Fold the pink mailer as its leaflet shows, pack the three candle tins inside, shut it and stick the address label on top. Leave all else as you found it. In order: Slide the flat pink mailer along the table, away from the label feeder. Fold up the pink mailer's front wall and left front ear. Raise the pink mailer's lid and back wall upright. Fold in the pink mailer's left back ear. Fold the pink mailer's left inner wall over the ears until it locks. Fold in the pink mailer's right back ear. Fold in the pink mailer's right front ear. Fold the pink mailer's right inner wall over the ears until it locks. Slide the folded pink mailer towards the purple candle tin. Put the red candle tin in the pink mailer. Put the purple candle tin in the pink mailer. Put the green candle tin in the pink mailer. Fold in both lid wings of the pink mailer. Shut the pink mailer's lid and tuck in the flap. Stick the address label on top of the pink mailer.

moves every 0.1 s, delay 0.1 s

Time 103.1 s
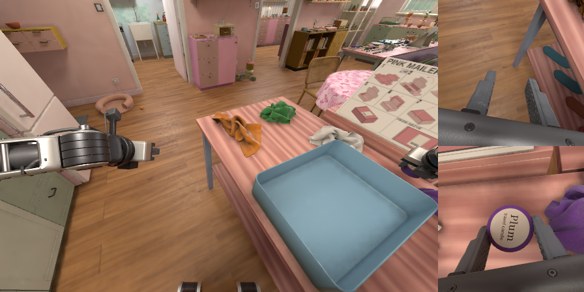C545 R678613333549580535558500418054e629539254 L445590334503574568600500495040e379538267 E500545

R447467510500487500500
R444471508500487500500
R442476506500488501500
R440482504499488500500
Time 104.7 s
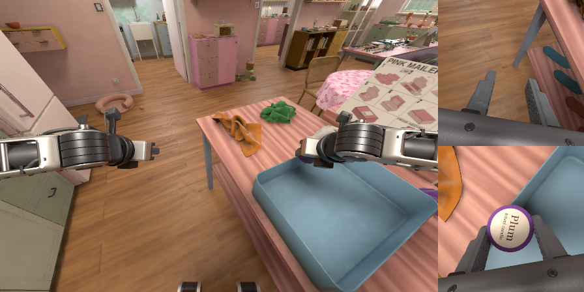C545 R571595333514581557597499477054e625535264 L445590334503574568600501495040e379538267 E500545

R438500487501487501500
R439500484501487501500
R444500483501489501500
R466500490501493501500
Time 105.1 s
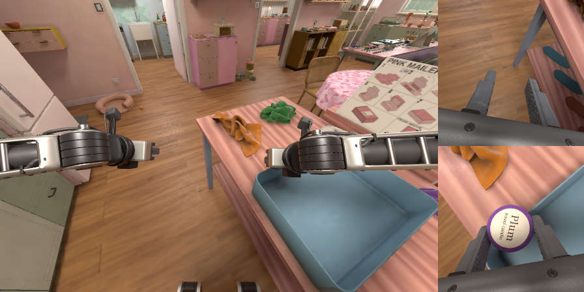C545 R544595327503580559600500496054e615536282 L445590334503574568600501495040e379538267 E500545

R489500497
R500500500
hold
hold
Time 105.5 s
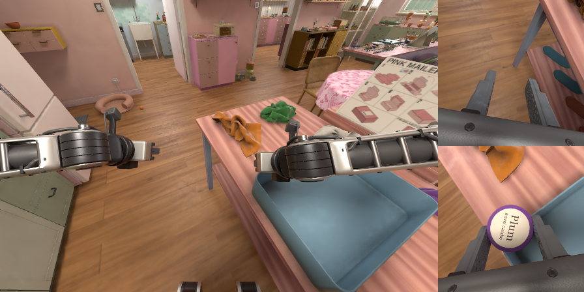C545 R539595325500580560600500500054e609537288 L446590334503574568600500495040e379538267 E500545

hold
R501499500
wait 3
B498500501
B493500502
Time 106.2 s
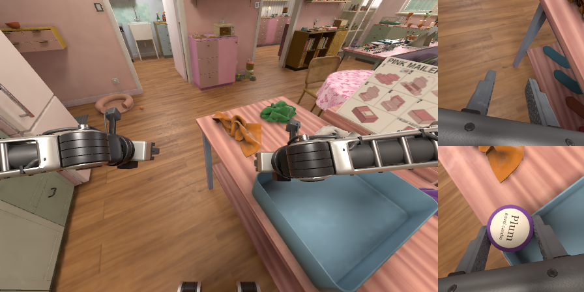C545 R539595325500580560600500500054e610537288 L445590334503574568600500495040e379538267 E500545

B485500504
B477500507
B470500510
B464499512
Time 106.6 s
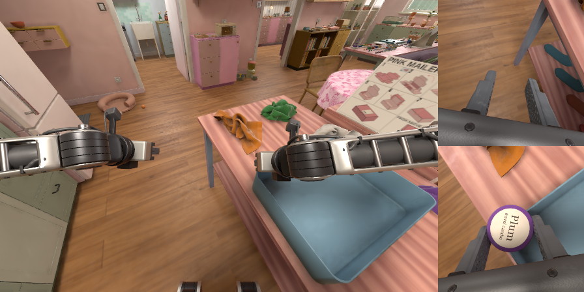C545 R539595325500580560600500500054e610537287 L445590334503574568600500495040e379538267 E500545

B457499514
B451499515
B446500517
B442499519
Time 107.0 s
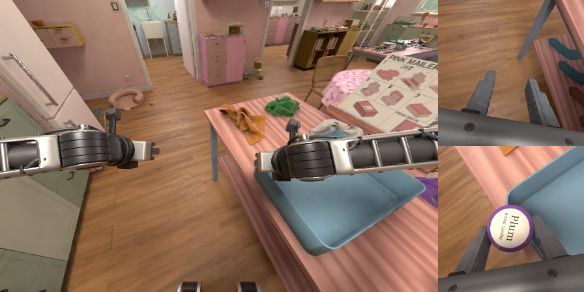C545 R539595325500580560600500500054e610537287 L445590334503574568600500495040e379538267 E500545

B438499520
B435499521
B432499522
B431498522
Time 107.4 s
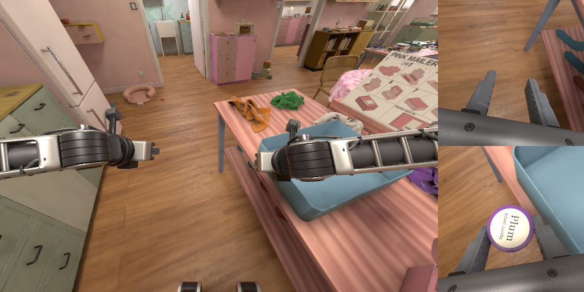C545 R539595325500580560600500500054e609537288 L445590334503574568600500495040e379538267 E500545

B430498522
L500500500 B430498522
B431499522
B433499522
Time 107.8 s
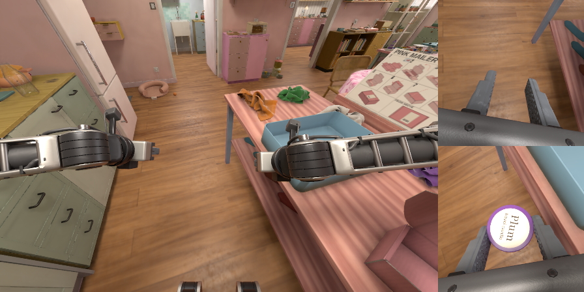C545 R539595325500580560600500500054e610537288 L445590334503574568600500495040e379538267 E500545

B436499521
B439499520
B443499518
B448499517
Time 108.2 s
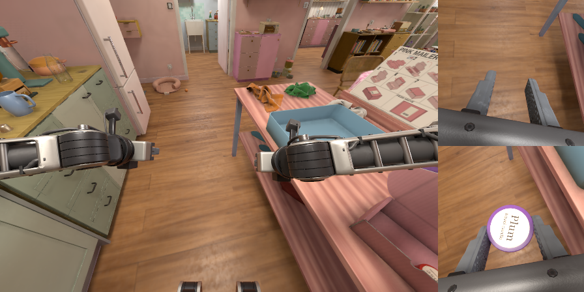C545 R539595325500580560600500500054e610537288 L445590334503573568600500495040e379538267 E500545

B453499515
L501500501 B459499513
B466500511
B473500509
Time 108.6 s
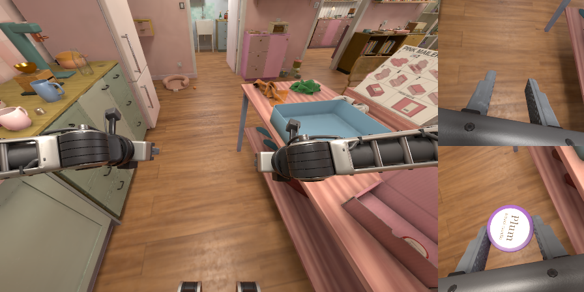C545 R539595325500580560600500500054e610537288 L445590334503573568600500495040e379538267 E500545

B480500507
B487500504
hold
B501500496
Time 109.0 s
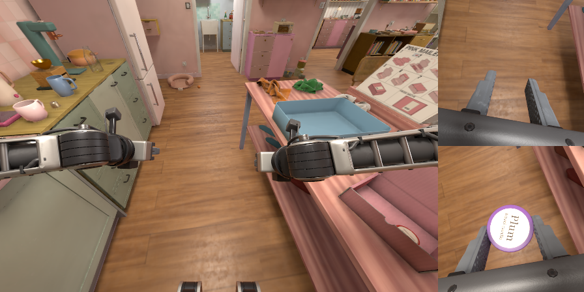C545 R539595325500580560600500500054e610537288 L446590334503573568600500495040e379538267 E500545

B504500489
B506500481
B508500473
R501500500 B510500465
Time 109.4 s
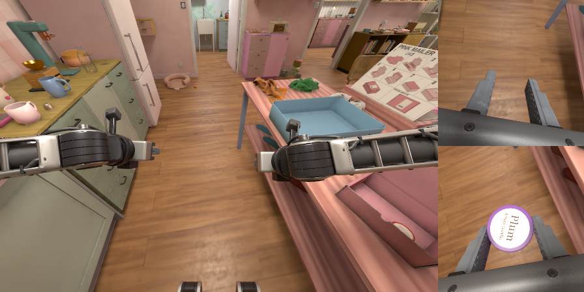C545 R539595325500580560600500500054e610537288 L446590334503574568600500495040e379538267 E500545

B512499458
L501500500 B515499451
B517499444
B519499438
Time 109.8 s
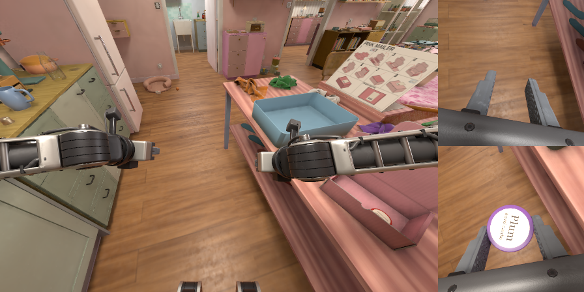C545 R539595325500580560600500500054e610537288 L446590334503574568600500495040e379538267 E500545

B520499433
R501500500 L501500500 B521499429
B523498426
B524498423
